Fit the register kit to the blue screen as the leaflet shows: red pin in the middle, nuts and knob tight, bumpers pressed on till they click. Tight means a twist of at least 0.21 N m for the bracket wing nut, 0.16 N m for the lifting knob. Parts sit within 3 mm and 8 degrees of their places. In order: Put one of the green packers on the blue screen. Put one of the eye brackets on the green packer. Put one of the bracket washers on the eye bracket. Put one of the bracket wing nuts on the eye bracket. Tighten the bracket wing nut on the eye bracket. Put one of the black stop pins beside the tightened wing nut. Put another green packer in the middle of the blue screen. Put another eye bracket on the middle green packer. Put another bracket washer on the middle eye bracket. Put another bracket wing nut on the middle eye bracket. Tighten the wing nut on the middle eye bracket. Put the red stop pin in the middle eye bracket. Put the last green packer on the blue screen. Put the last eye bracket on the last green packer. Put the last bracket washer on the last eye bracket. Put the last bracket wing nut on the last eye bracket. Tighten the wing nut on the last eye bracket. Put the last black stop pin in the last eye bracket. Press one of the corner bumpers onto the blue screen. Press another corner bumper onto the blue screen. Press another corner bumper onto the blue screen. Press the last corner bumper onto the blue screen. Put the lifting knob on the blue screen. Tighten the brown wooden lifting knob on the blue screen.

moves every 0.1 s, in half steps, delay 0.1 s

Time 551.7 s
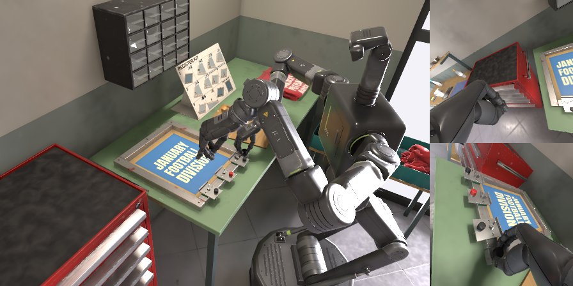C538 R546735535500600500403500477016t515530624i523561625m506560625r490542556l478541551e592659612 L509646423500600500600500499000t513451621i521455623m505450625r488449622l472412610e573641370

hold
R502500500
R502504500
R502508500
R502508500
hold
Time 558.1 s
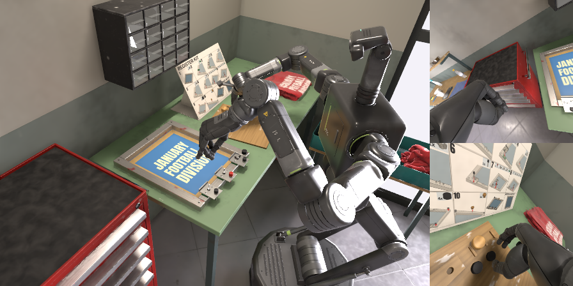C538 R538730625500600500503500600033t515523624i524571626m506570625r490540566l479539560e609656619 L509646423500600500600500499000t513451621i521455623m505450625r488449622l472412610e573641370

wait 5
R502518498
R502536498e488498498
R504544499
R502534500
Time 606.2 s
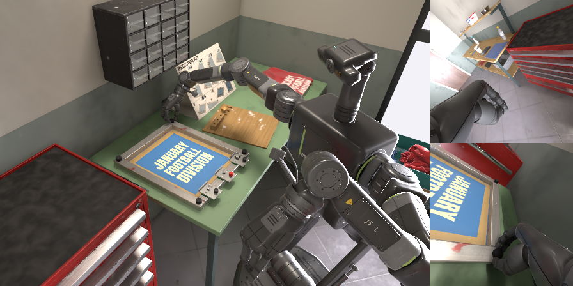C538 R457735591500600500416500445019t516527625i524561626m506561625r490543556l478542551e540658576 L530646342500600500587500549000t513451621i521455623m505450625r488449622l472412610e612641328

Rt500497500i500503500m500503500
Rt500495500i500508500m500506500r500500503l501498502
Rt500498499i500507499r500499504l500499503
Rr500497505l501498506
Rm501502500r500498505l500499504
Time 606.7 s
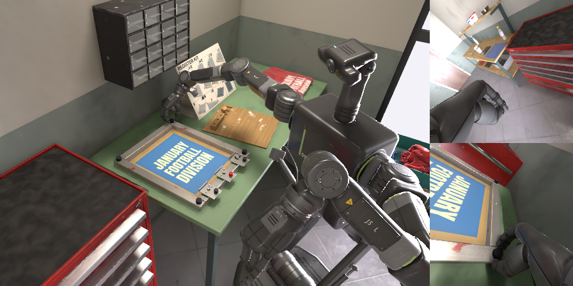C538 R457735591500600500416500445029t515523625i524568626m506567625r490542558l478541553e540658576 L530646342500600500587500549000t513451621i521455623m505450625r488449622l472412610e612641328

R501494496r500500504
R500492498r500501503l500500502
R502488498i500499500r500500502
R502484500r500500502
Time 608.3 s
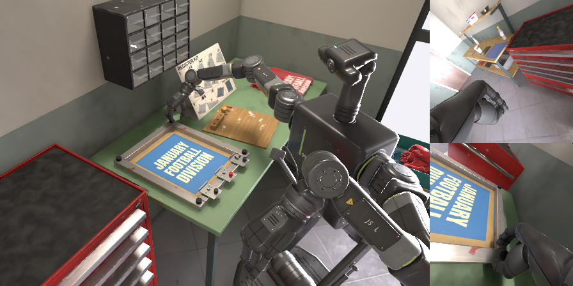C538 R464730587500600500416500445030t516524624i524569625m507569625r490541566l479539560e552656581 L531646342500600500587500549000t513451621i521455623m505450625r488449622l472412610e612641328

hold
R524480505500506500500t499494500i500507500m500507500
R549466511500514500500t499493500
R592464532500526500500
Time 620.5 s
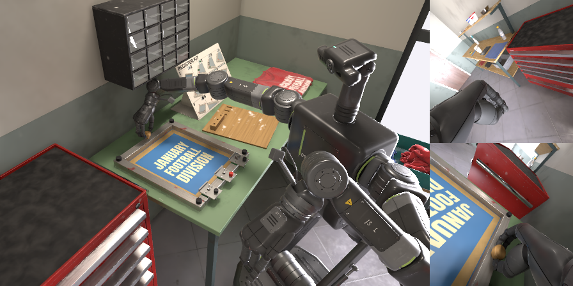C538 R433731553500600500447500415026t514525624i524567625m506566625r490543556l478541551e514664555 L530646341500600500587500549000t513451621i521455623m505450625r488449622l472412610e612641328

hold
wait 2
R502500500
R502502500
hold
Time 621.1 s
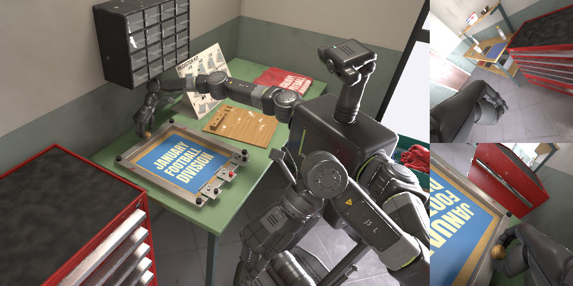C538 R432731553500600500447500415026t514525624i524567625m506566625r490543556l478541551e514665555 L530646341500600500587500549000t513451621i521455623m505450625r488449622l472412610e612641328

hold
R502498500502528500500t501512497i499494499m500494498
R502498500502554500500t502518495i499491498m500492497
R504498501500570500500t502519495m500492497
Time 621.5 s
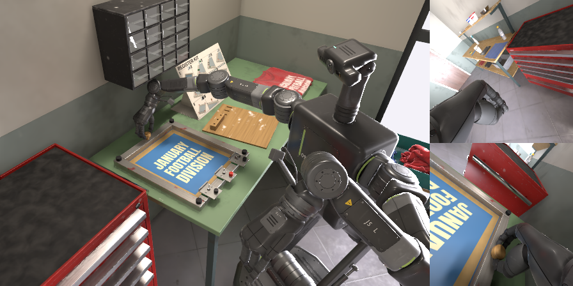C538 R432731553500600501439501421026t514525624i524567625m506566625r490543556l478541551e515664556 L530646341500600500587500549000t513451621i521455623m505450625r488449622l472412610e612641328

R504498501500572500500t502520495i498489497m500490497
R504498501500572500500
R504498499500570502500
R504500499500568502500
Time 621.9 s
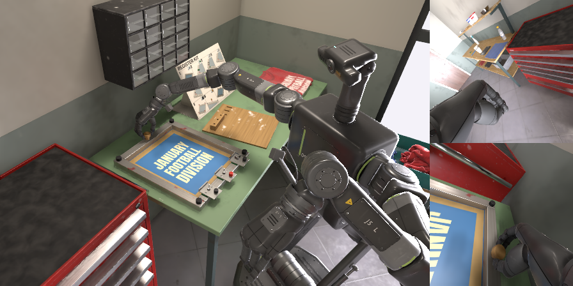C538 R433731553501600500410501457025t514526624i524567625m506566625r490543556l478541551e526659567 L530646341500600500587500549000t513451621i521455623m505450625r488449622l472412610e612641328

R504500499500566500500
R502500498500566500500
R502500498500570500500
R502500498500574500500
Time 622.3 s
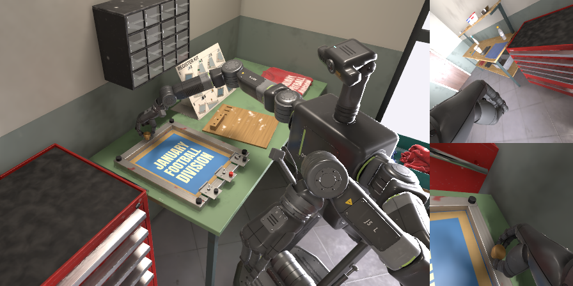C538 R433731553500600500400500499025t514526624i524567625m506566626r490543556l478541551e529658570 L530646342500600500587500549000t513451621i521455623m505450625r488449622l472412610e612641328

R502500498500580498500
R502498498500590498500
R502498500502598498500e452504462
R500498500502602500500
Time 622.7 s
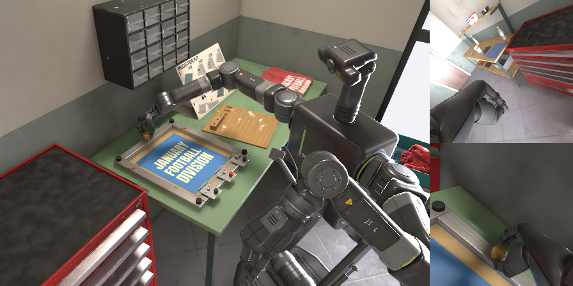C538 R433731553500600499414501551025t514526624i524567625m506566626r490543556l478541551e527659568 L530646342500600500587500549000t513451621i521455623m505450625r488449622l472412610e612641328

R500498500502602500500
R502500500500602498500
R502500500500602498500e430508419
R502498500500602498500
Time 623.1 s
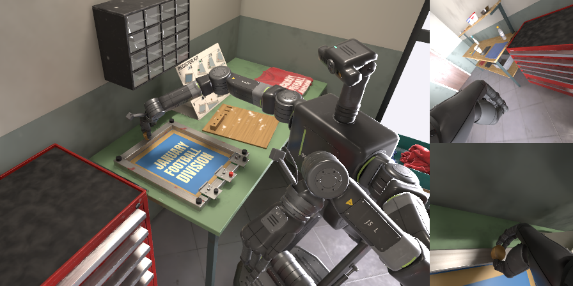C538 R433731553500600499463500593025t513525624i524566625m506565625r490543556l478541551e516660558 L530646341500600500587500549000t513451621i521455623m505450625r488449622l472412610e612641328

R502498500500596498500
R502500500500588498500t505521494
R502498500500576498500
R502498498500550498500
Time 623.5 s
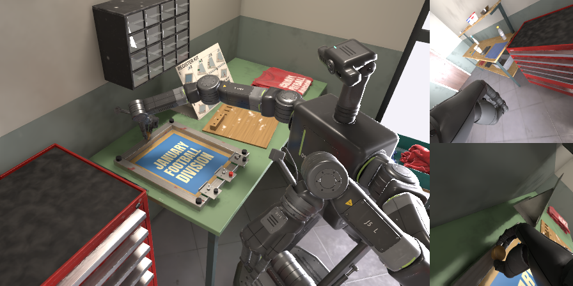C538 R433731554500600500522500597025t512525624i523565625m506565626r490543556l478541551e504663541 L530646341500600500587500549000t513451621i521455623m505450625r488449622l472412610e612641328

R502498498500524500500
hold
Rt507521494
hold
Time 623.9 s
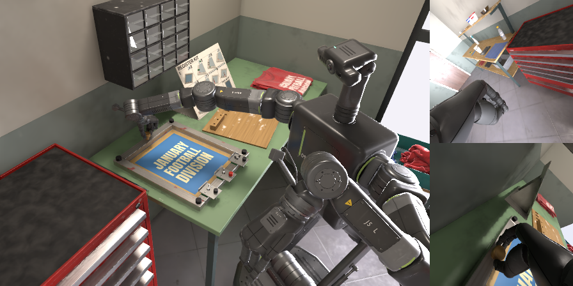C538 R433731554500600500538500593025t512525624i523565625m506565626r490543556l478541551e501665532 L530646341500600500587500549000t513451621i521455623m505450625r488449622l472412610e612641328

Rt504512497i499495499m500495498
Rt500501500i500499500m500499500
Rt499499500i500501500m500501500
R502500498498498500500t499499500i500501500m500502500
R502500498498494500500t500499500i500502500m500502500
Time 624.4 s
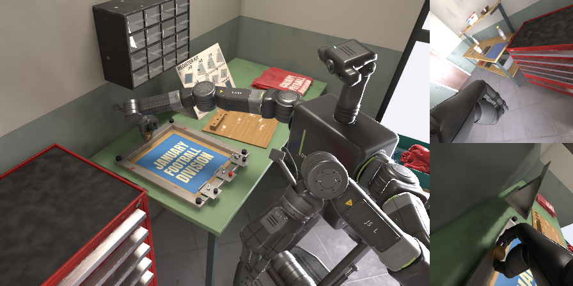C538 R433731554500600501538500593028t512523625i524566626m506566626r490543556l478541551e501665532 L530646341500600500587500549000t513451621i521455623m505450625r488449622l472412610e612641328

R504498499498492500500t500498500i500503500m500503500
R502496498500478498500t501495500i500506500m500507500r500499502l500499501
R502496498500450500500t502496500r500498506l501498505
R502498498500424500500t502499500i500503500r500499505l501499504
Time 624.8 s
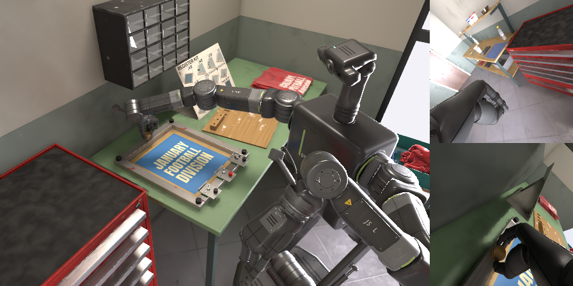C538 R433732554500600500532500595034t512521625i524570626m506570626r490543556l478541551e502665535 L530646341500600500587500549000t513451621i521455623m505450625r488449622l472412610e612641328

R506496501500410500500t502501500m500501500r500499503l501498504
R504496499500406500500r500500502l500499504
R503496496498404500500r500500502
R503498496498402500500r500500502l500501503
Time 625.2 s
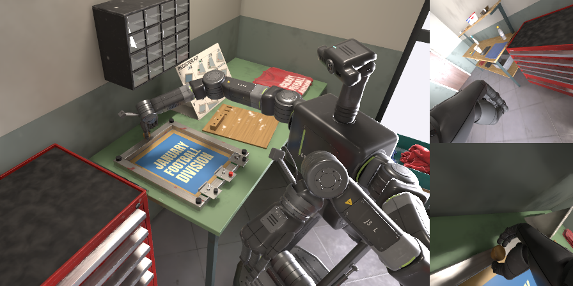C538 R433732554500600501477500597039t515520625i524573626m506574626r490541561l479539556e511661552 L530646342500600500587500549000t513451621i521455623m505450625r488449622l472412610e612641328

R502496498500402500500r500500502l501500502
R502496498500402502500r500500502l501500501
R502496498498404502500r500500502
R502498500498406502500
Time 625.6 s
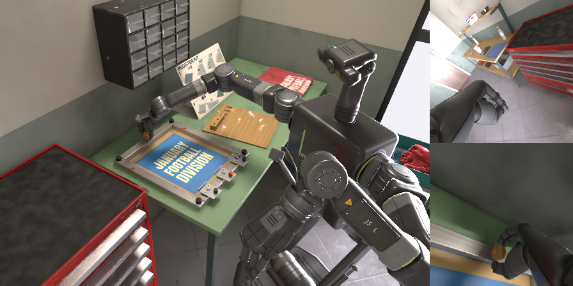C538 R433732553501600501423500563039t515520625i524573626m506574626r490541564l479539559e523659565 L530646341500600500587500549000t513451621i521455623m505450625r488449622l472412610e612641328

R502498500498414500500r500499501
R500496500500422500500
R500496500498428502500
R500496500500432502500
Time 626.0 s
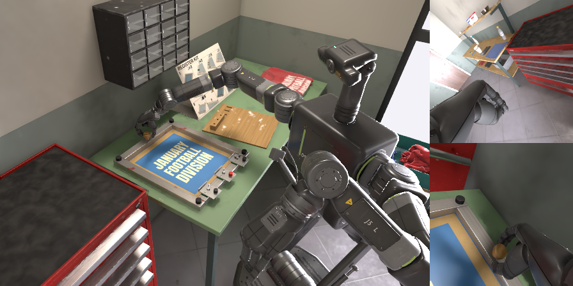C538 R433732553501600501401501511039t515520625i524573626m506574626r490540566l479539559e529658570 L530646342500600500587500549000t513451621i521455623m505450625r488449622l472412610e612641328

R500498502500434502500
R500496498500434500500
R502498500500432500500
R500496498500430500500
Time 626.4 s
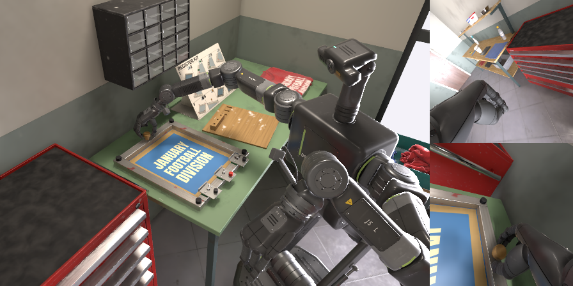C538 R433732554501600501406501467039t515520625i524573626m506574626r490540566l479539559e528659569 L530646341500600500587500549000t513451621i521455623m505450625r488449622l472412610e612641328

R500496498500428500500
R501496496498428502500
R501498496498430502500
R501498496500454502500
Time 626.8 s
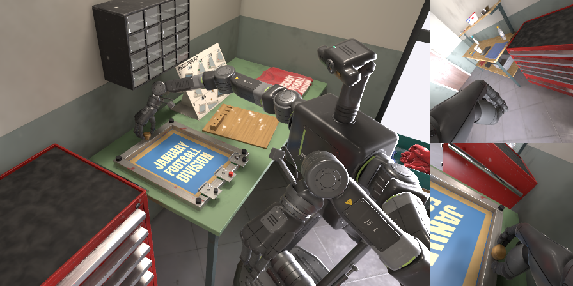C538 R433731553500600500431501428039t515520625i524573626m506574626r490540566l479539559e520663562 L530646341500600500587500549000t513451621i521455623m505450625r488449622l472412610e612641328

hold
R504496501502496500500
hold
hold
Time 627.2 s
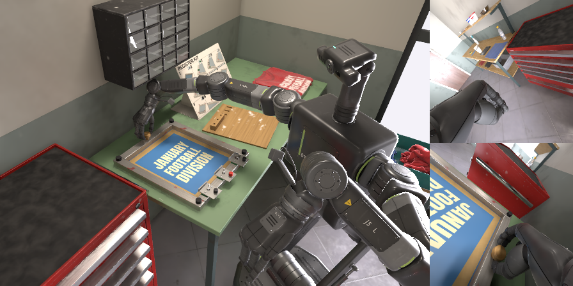C538 R432732553500600500447500415039t515520625i524573626m506574626r490540566l479539559e514666556 L530646341500600500587500549000t513451621i521455623m505450625r488449622l472412610e612641328

R502498498t500506500i500494500m500494500
R502500498
R502500498500502500500i500494500m500494500e498492500
R502498498500504500500t500500499i500494500m500494500e500490502
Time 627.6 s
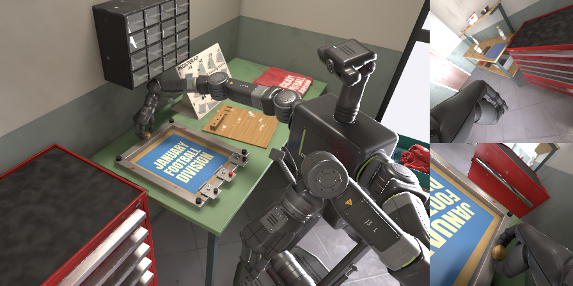C538 R433732553500600500447500415031t515523625i524569626m506570626r490540566l479539559e514666556 L530646341500600500587500549000t513451621i521455623m505450625r488449622l472412610e612641328

R502496498500506500500i500499500m500497500e505494507
R502498500500514500500t501509498i499497499m500496498e515494517
R502498502500538500500t502518496i499494498m500494497r500500497l500500498
R504498503500564500500t503524494i499491497m500491496l501500497
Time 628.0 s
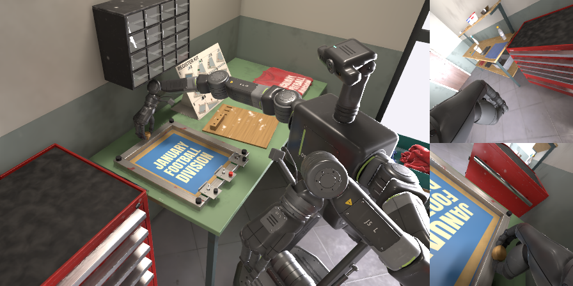C538 R432732553500600500443500418029t514523624i524566626m506567626r490540566l479539559e515664557 L530646341500600500587500549000t513451621i521455623m505450625r488449622l472412610e612641328

R504496501500576500500t502522494r500500497
R504496499500574500500t502520495i498490497r500500497l501501497
R502498498500570500500m499490496r500500497
R502498498500568500500t503519495l500500498
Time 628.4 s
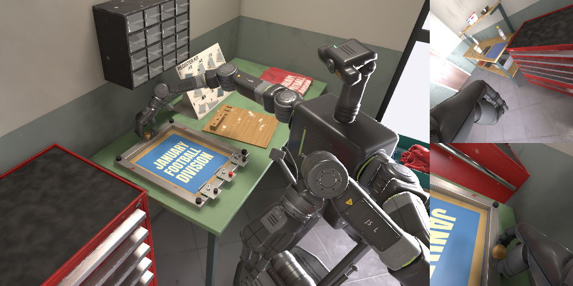C538 R433732553501600500414501450026t514526624i524567625m507567626r490540562l479539556e525659567 L530646342500600500587500549000t513451621i521455623m505450625r488449622l472412610e612641328

R504498499500566500500r500501497l500500498
R502498498500566500500
R504498499500570500500t504519495i499489497r500501497l500501498
R504498499502574500500
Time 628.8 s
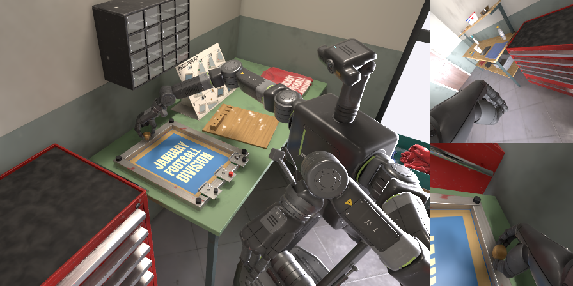C538 R433732553501600500400501491026t514526624i523567625m506567625r490541559l479540553e529658570 L530646341500600500587500549000t513451621i521455623m505450625r488449622l472412610e612641328

R502498498502578500500
R502498498502588500500r499501499l500501499
R502498500500594500500
R502498500500600500500e448508455
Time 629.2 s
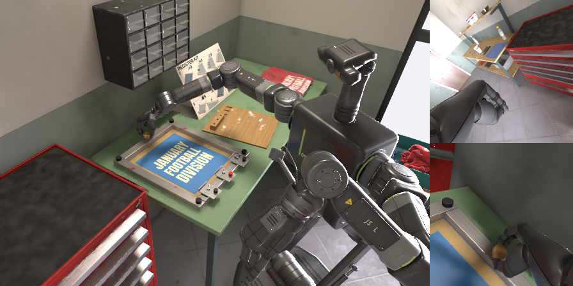C538 R433732553500600500408500540026t515526624i524567625m506567625r490541557l479541552e527658568 L530646341500600500587500549000t513451621i521455623m505450625r488449622l472412610e612641328

R502498500500600498500r500502499l500501499
R502496500500600498500
R502498500500600498500
R504498501502600498500
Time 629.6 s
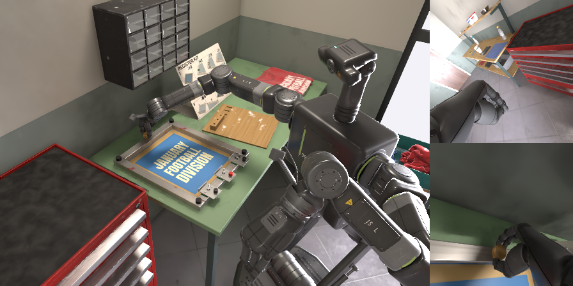C538 R433732553500600499451500587026t515526624i524567625m506566625r490543556l478542551e517660559 L530646341500600500587500549000t513451621i521455623m505450625r488449622l472412610e612641328

R504498499502598498500e436516408
R504498501500590498500
R502496500500582498500
R504498501500560498500
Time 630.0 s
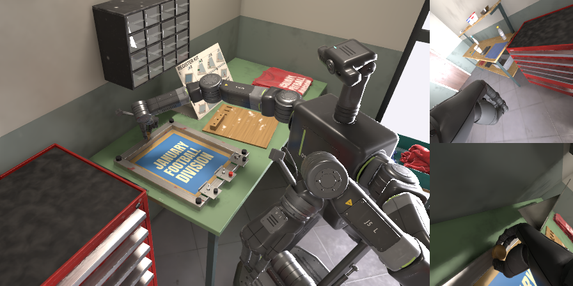C538 R433732553499600500512500599026t514526624i524566625m506566625r490543556l478542551e505664543 L530646341500600500587500549000t513451621i521455623m505450625r488449622l472412610e612641328

R504498499500534498500
hold
hold
hold
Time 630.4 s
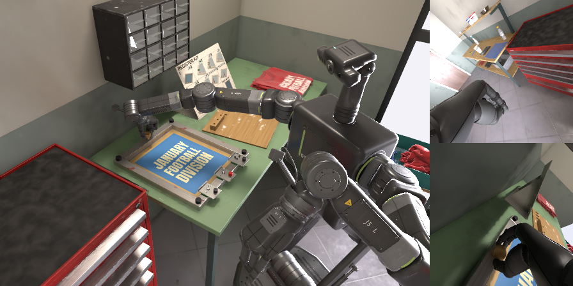C538 R432732554500600500538500593026t514526624i524566625m506566625r490543556l478542551e500666532 L530646341500600500587500549000t513451621i521455623m505450625r488449622l472412610e612641328

hold
hold
R506498499
hold
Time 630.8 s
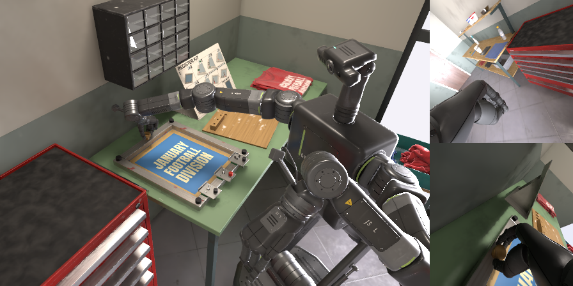C538 R433732554500600500538500593026t515526624i524566625m506566625r490543556l478542551e500666531 L530646341500600500587500549000t513451621i521455623m505450625r488449622l472412610e612641328

Rm500492497
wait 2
R504498499500500500500t501514497i498492498m500495499
Rt500504499i499498499m500499499
R504498499500498500500t500499500i500501500m500501500
R504498499500496500500t500499500i500501500m500501500
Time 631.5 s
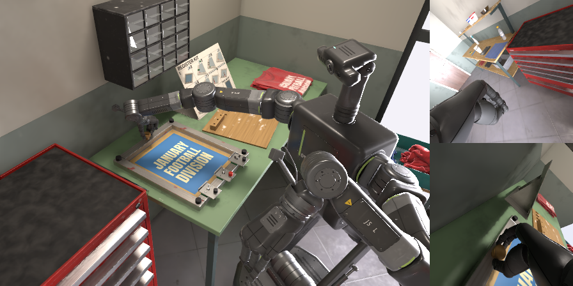C538 R433732554500600500538500593027t516525624i524567625m506566625r490543556l478542551e501666532 L530646341500600500587500549000t513451621i521455623m505450625r488449622l472412610e612641328

R504498499500494500500t500498500i500502500m500502500
R502498500500488500500t500498500i500502500m500503500
R502496500500462500500t500496500i500505500m500505500r500499502l500499501
R502496500500434500500m500505500r500498504l500498504
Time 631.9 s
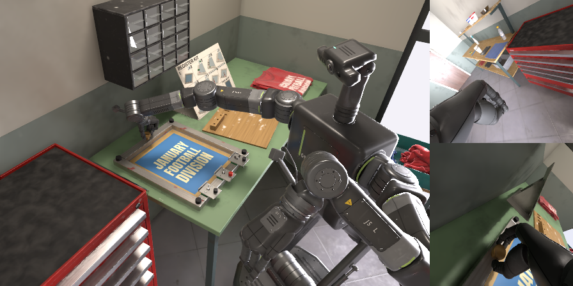C538 R433732554500600500531500595032t516522625i524570625m506569625r490543556l478542551e502666535 L530646341500600500587500549000t513451621i521455623m505450625r488449622l472412610e612641328

R504496499500414500500t500499500r500496505l501497504
R504496499498404500500r500498506l501499505e556474590
R502496498498402502500i499500500m501501500r500500504
R502496498498402502500r500501503l500500503
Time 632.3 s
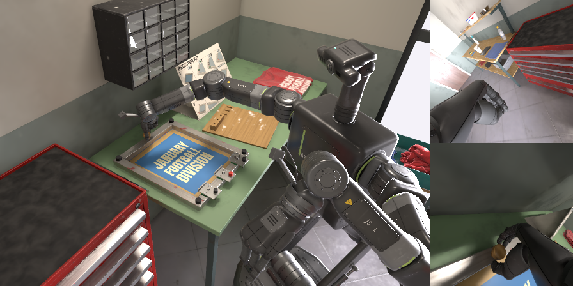C538 R433732554501600500475500597038t516520625i524573626m506573625r490540562l478539556e510662551 L530646342500600500587500549000t513451621i521455623m505450625r488449622l472412610e612641328

R503498496500404502500r500500502
R503496496500402500500t499500500r500500502l500500502
R502496498500402500500r500500502
R500496500498404500500l501500501
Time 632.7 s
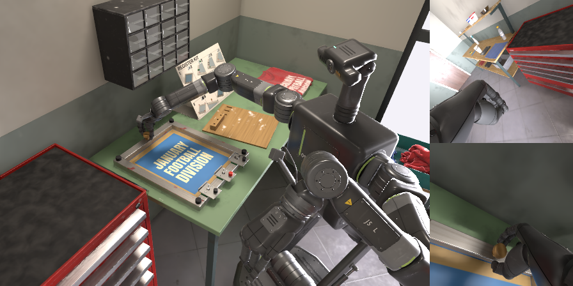C538 R433732553501600501422500562038t515520625i523573626m507574625r490540565l478539559e522659564 L530646341500600500587500549000t513451621i521455623m505450625r488449622l472412610e612641328

R500496500498410502500
R500496500498420502500
R500496500500426502500
R500496500500432502500
